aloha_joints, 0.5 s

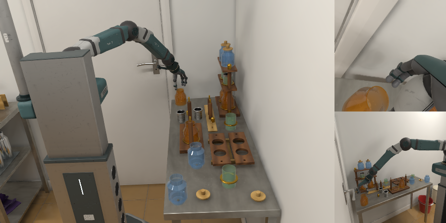R joints 35 75 59 9 0, 666 -407 128, -1 1 -100, 82 -58 -1, 64, tips 15 7 124, 24 86 125, 6 86 125. Torso joints 781. Base. Camera -1188 -505 847, 90 9 -43, 6 -99 -9
[0.613, 1.305, 1.037, 0.161, 0.005, 0.67, 0.015, 0.007, 0.124, 0.024, 0.086, 0.125, 0.006, 0.086, 0.125, 0.781, 0.000, 0.000, 0.000]

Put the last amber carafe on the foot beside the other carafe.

[0.611, 1.325, 1.019, 0.153, 0.002, 0.67, 0.015, 0.007, 0.124, 0.024, 0.086, 0.125, 0.007, 0.087, 0.126, 0.781, 0.000, 0.000, 0.000]
